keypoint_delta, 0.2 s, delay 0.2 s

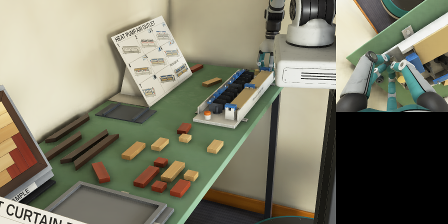R 430 656 1939, -5 100 -9, -92 -1 38, 28, tips 0 -22 146, -6 1 134, 13 18 147, -13 18 147, -21 -7 147. Base. Camera 688, -1 40 92, 100 3 0

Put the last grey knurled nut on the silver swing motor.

R501500500473499510525500489t500534483i499500500m485478486r515480487l523508488 B500500500
